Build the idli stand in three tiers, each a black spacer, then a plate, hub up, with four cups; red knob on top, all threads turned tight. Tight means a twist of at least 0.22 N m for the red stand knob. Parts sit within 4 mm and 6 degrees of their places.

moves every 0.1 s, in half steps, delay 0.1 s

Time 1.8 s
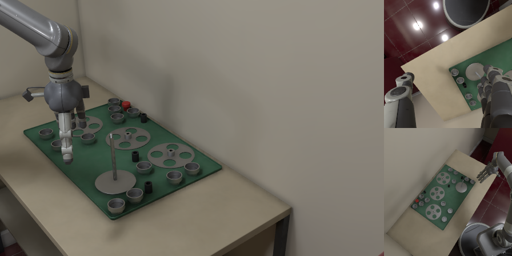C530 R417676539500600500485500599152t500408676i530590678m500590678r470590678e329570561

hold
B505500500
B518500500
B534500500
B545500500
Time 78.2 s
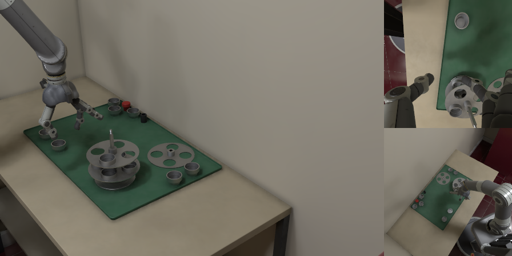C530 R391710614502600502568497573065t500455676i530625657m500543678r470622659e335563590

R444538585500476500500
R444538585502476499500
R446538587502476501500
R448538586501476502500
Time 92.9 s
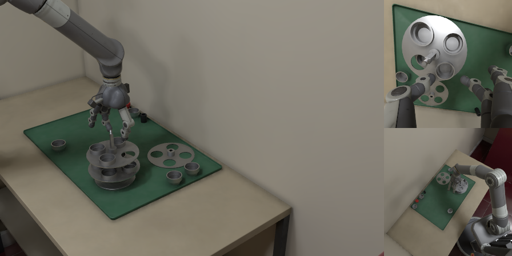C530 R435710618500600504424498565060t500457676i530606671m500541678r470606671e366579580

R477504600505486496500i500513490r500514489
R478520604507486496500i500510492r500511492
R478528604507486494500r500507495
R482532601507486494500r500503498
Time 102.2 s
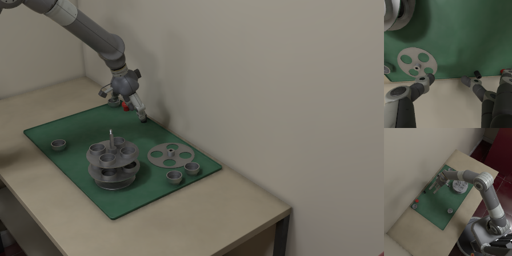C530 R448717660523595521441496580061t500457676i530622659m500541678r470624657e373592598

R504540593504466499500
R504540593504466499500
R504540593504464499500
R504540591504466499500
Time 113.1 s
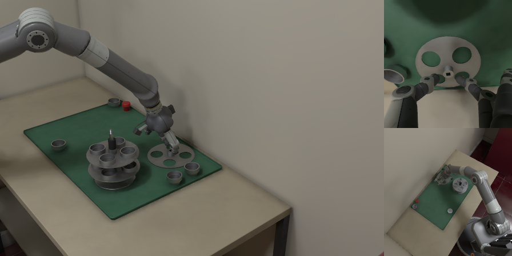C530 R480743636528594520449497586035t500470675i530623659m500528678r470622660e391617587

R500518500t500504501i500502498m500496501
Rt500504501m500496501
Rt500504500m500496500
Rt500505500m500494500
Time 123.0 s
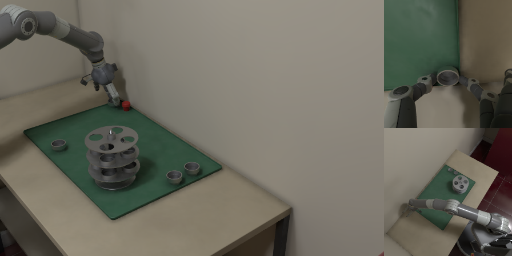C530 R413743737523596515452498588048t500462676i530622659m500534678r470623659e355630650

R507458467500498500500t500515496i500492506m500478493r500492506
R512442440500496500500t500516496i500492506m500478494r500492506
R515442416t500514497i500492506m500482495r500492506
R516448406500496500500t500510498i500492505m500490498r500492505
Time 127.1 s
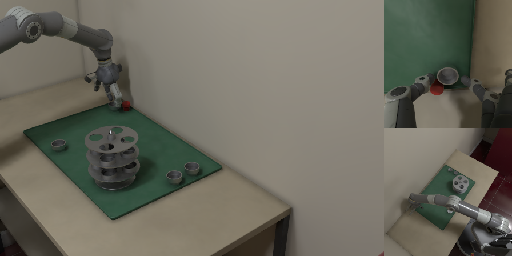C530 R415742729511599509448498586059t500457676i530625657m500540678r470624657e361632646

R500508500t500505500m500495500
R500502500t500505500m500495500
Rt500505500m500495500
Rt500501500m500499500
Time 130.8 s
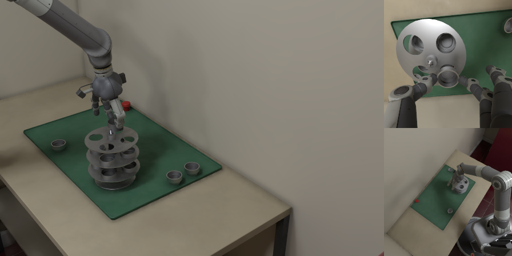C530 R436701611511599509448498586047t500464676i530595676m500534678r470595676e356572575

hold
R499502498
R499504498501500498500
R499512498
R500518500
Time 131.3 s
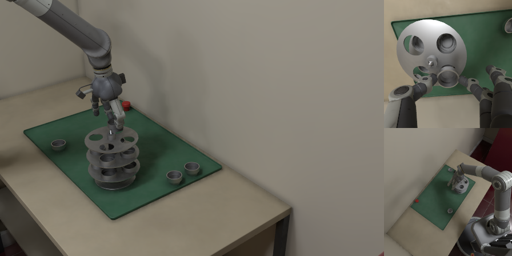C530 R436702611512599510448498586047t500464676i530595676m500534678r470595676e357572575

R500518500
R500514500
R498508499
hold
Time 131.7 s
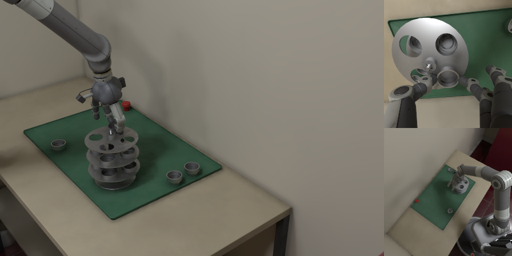C530 R436705611512599510448498586047t500464676i530595676m500534678r470595676e358573575

hold
hold
R500500500t500507498m500488497
R500502500t500499500m500499500
Rt500498500m500501500
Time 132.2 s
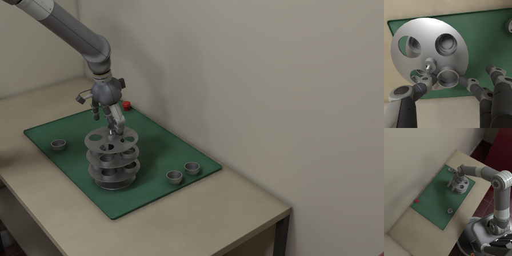C530 R436706611512599510448498586049t500463676i530595676m500535678r470595676e358573575

R501498502t500498500m500503500
R510486512500502500500t500497500m500503500
R525476522502504499500t500492500i500509496m500508500r500508496
R552482520501508498500t500492500i500519490m500508500r500517491
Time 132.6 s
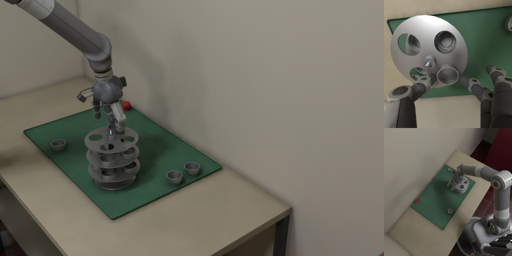C530 R438703614512599510450498586056t500459676i530596675m500539678r470596676e359574576

R577498513501512498500i500520488r500519489
R590514503501514498500i500516489r500516489
R594526493503514495500i500512491r500512491
R593532490502514493500i500509493r500510492
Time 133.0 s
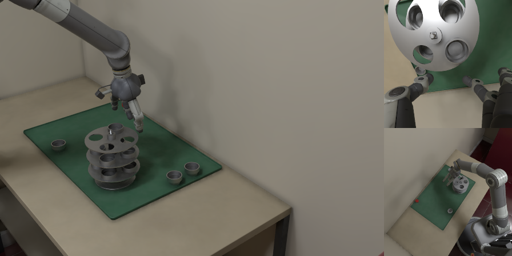C530 R457705615515598510458497591068t500454676i530619662m500545678r470618663e369583578

R592534488502514493500
R592538486502514493500
R589542482502514493500i500501499r500502498
R587548483502514493500i500501499
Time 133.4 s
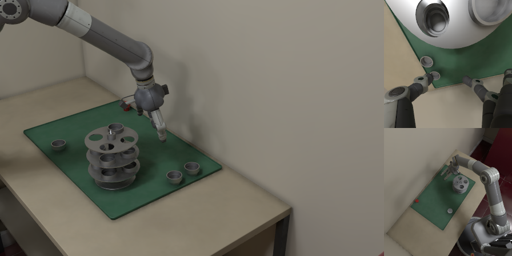C530 R477713612519598509468497595068t500453676i530624658m500545678r470624658e381597580

R583552484502514493500
R579560485500514492500
R573564487500514492500
R555566490502514493500
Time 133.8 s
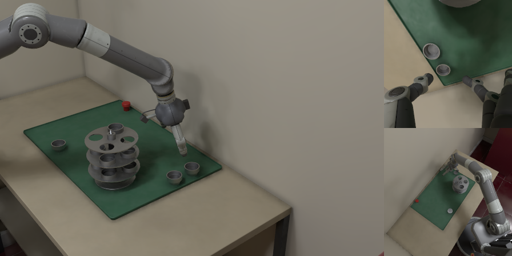C530 R494726609523597507479498598068t500453676i530624657m500545678r470625657e391616582

R538564493502512493500
R522550496
R510534497499502496500
R503516497
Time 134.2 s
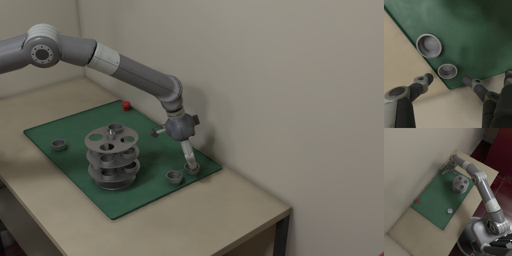C530 R500737608526596506484498599068t500453676i530624657m500545678r470625657e395627583

hold
R500500500
hold
R500502500t500504500m500496500
R498512501t500505500m500495500
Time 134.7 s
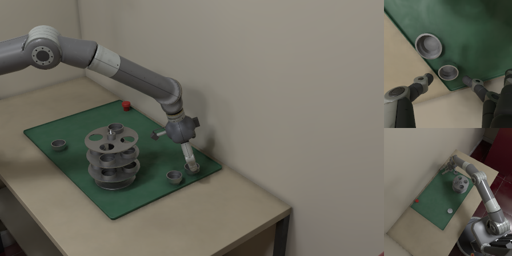C530 R500738607527596506484498599068t500453676i530624657m500545678r470625657e395628583

R498524501m500495500
R500526500t500505500m500495500
R502518499t500505500m500495500
R500508500t500505500m500495500
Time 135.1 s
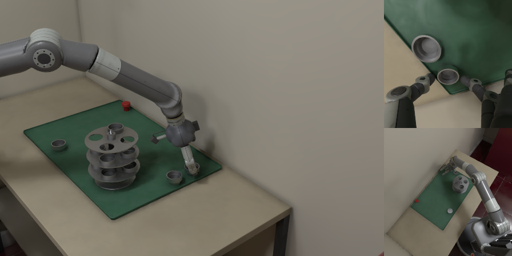C530 R500742607527596506484498599057t500458676i530624657m500539678r470625657e396631583

Rt500505500m500495500
Rt500505500m500495500
R500500500t500503500m500495499r500499501
Rt500508498i500495505m500486496r500494505
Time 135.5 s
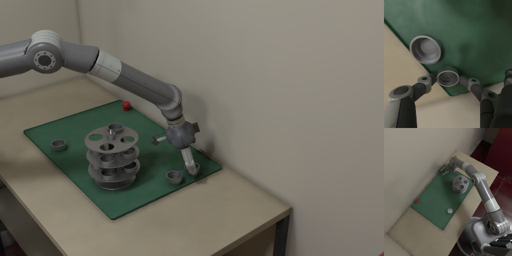C530 R500743608527596506484498599050t500462676i530624657m500536679r470625657e396631583

R500496500500502500500t500513497i500493506m500478494r500493506
R498476501500504500500t500514496i500493506m500478493r500492506
R496452499500504500500t500516496i500492506m500477494r500492506
R487426498500508500500i500492506r500492506
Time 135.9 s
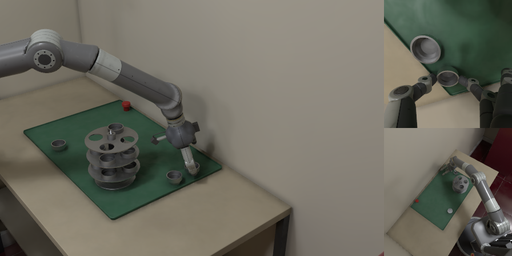C530 R500740608527596506486498599048t500463676i530618663m500534678r470617663e395627584

R478412496500512500500i500492506r500492505
R465408496500514500500i500492505r500492505
R454414491501516502500i500493505r500492505
R442422488501516502500i500495503r500492505
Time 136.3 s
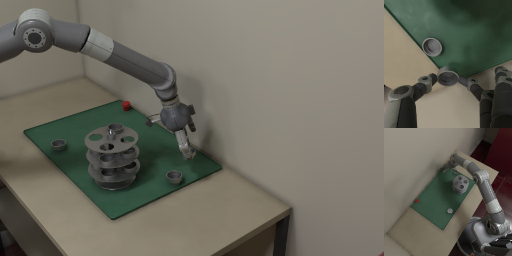C530 R494721607528596503495498600047t500463676i530608670m500534678r470607670e387608584

R433430486501514502500i500496502r500492505
R425438484499514502500i500499500r500493503
R420446482499514502500i500498501
R414454483501514502500i500496502r500497501e433426507
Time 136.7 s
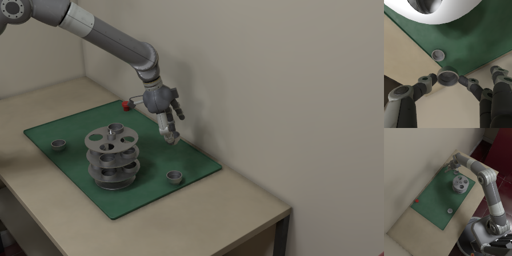C530 R479706603528596500506498600047t500463676i530604672m500534678r470597675e374588583

R411462482501514502500r500498501
R410466483499514502500
R410474483499514502500i500497501
R420490484499514502500
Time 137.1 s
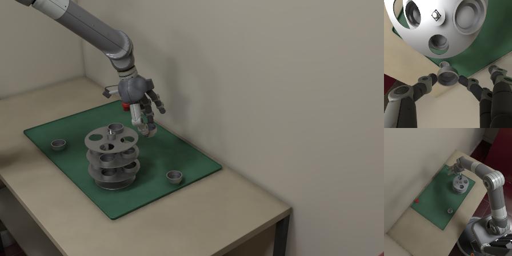C530 R459698599528596498517497599047t500463676i530600674m500534678r470595676e358574584

R433506486499510502500i500497501
R458520493499506502500i500497501
R482524497501504502500
R495516497
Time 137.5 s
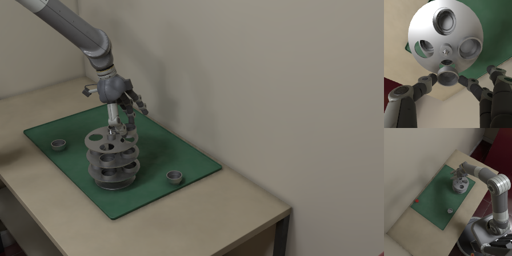C530 R447700597527596496523498597047t500463676i530596676m500534678r470595676e353571585

hold
hold
hold
R500510500498500501500
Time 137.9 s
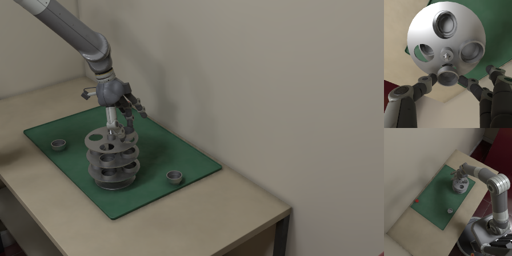C530 R447701597527596496524497597047t500463676i530595676m500534678r470595676e354571585

R500520500
R500522500
R500516500
R500508500
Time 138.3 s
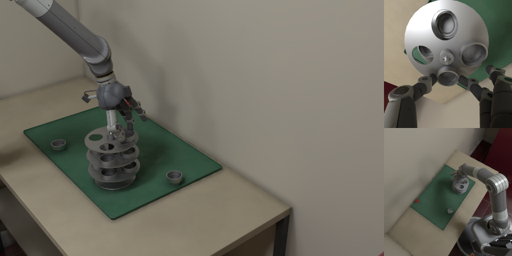C530 R447705597527596495524498597047t500463676i530595676m500534678r470595676e356573586

hold
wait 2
Rt500508498m500488497
R500502500t500501500m500499500
Rt500498500m500501500
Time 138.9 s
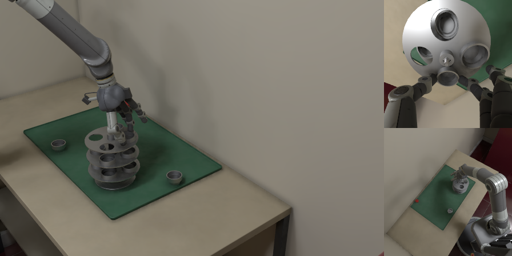C530 R447706597527596495524498597049t500463676i530595676m500535678r470595676e356573586

R504500499t500497500m500502500
R524496497501496504500t500496500m500503500
R548496494502492506500t500492500i500509496m500508500r500508496
R574514491503486510500i500517491m500508500r500517491
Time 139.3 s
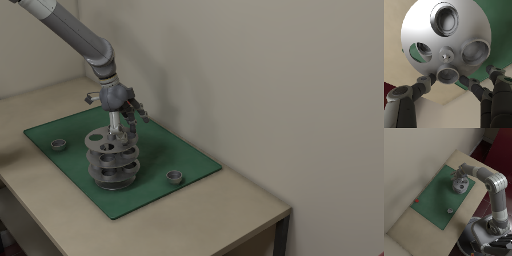C530 R452705596525597496521498598057t500458676i530597675m500539678r470596676e360575584

R587538491502480514500i500517490r500517490
R587558491503476516500i500516489r500516489
R579570494503476516500i500514489r500514489
R572574496502478514500i500511492r500511491
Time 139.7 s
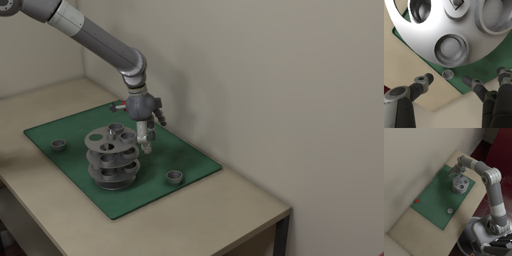C530 R470717595513599501504499600067t500454676i530617663m500544678r470617663e380594579

R566576497502478514500i500507495
R560574497500478513500r500504497
R551568498499480511500
R535552500500486506500i500501499
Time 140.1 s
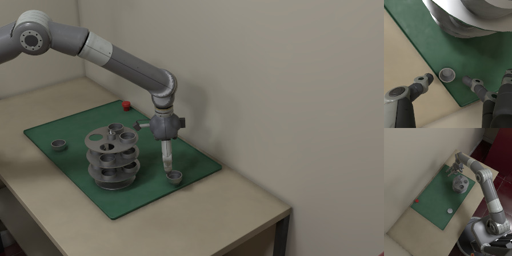C530 R483733594501600502488498599068t500453676i530623658m500545678r470625657e394622578

R519534501501494502500
R509516502
hold
hold
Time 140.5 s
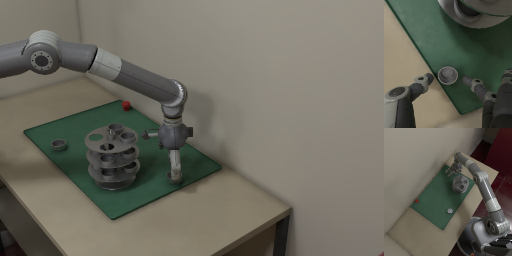C530 R485738594499600502485498599068t500453676i530623658m500545678r470625657e396630579

hold
R502512499t500503500m500497500
R502524499t500505500m500495500
R500526500
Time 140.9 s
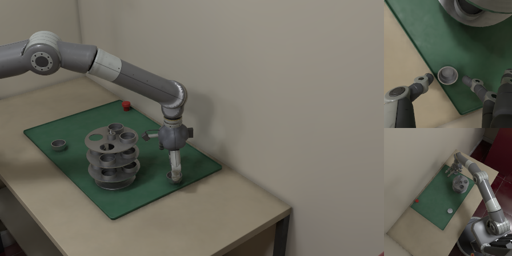C530 R485741594500600502485498599064t500455676i530623658m500542678r470625657e396631579

R502516501500498500500t500505500m500495500
R501508502t500505500m500495500
R500504500t500505500m500495500
Rt500505500m500495500
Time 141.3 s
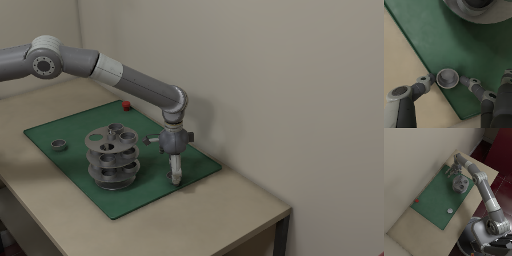C530 R486743595499600502485498599053t500460676i530623658m500537678r470625657e397633579

Rt500505500m500495500
Rt500502499i500501499m500496499
R500496500t500507498i500498501m500487497r500495505
R498476501500498500500t500513497i500495505m500479494r500493506
R498450499500494500500t500515496i500492506m500478493r500493506
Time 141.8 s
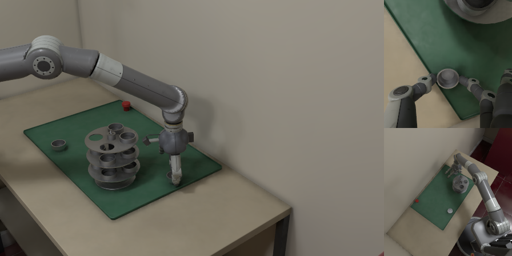C530 R486742594499600502484498599049t500463676i530620661m500534678r470623659e396632579

R496422499500490500500t500516496i500493506m500477493r500492506
R494406500500486500500i500492506m500478494r500492506
R489400499500484500500i500492505r500492506
R484402496499484502500i500493505r500492505
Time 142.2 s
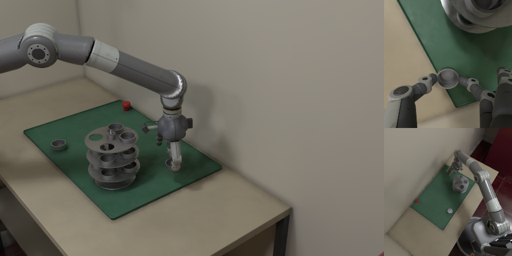C530 R484725594500600502476498597047t500463676i530611668m500534678r470613666e393618577

R478402496499484502500i500495503r500492505
R472404496500484500500i500495503r500493504
R458410491500484500500i500499501r500493504
R444420487501484502500i500498501r500494503
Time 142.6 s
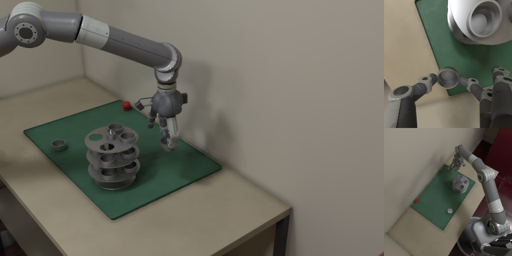C530 R479704593500600502464498593047t500463675i530604673m500534678r470604672e385602575

R428440488501484502500
R414460485499484502500i500501499r500496502
R406484484499484502500i500499500r500496502
R403504482501484502500
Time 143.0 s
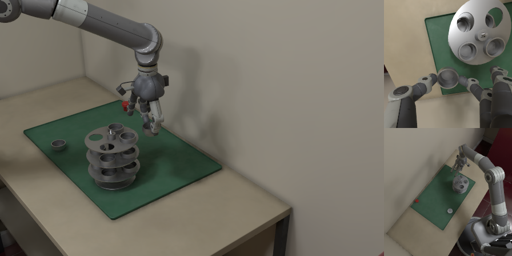C530 R462692590500600502452498588047t500463675i530604673m500534678r470598675e371584571

R403516482501484502500i500496502
R406520484501484502500i500496502r500498500
R414524485499486502500
R430526487499488502500
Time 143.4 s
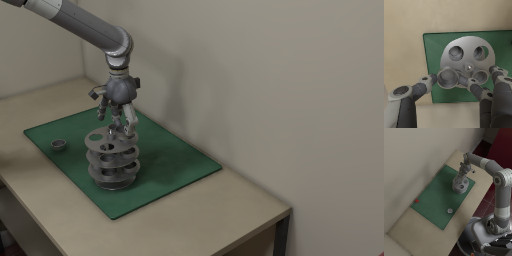C530 R441696587500600502442498581047t500463675i530600674m500534678r470595676e359574568

R454526493501492502500i500497501
R476522495501496502500
R491512498
R498504501i500498501
